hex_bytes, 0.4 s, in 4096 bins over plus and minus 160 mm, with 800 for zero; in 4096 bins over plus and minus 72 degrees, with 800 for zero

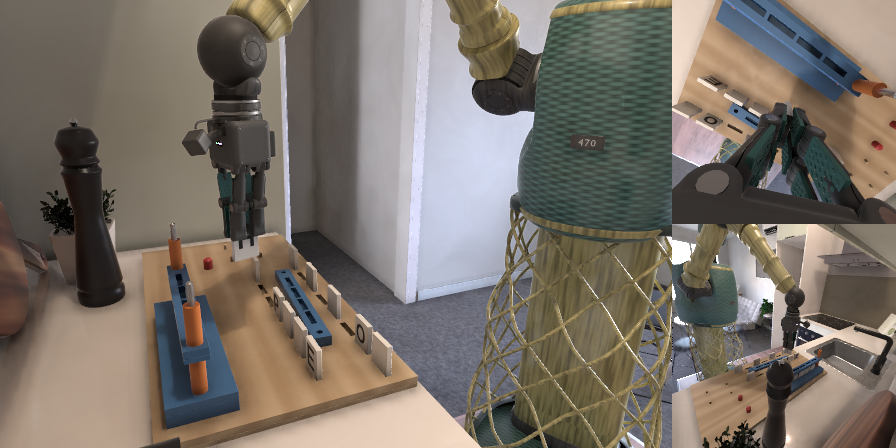R -131 196 627, 0 100 1, -63 0 77, 7. Base. Camera 381, 0 30 95, 100 0 0

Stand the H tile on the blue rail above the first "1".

B8A5FD8027F880735BFF5800800800
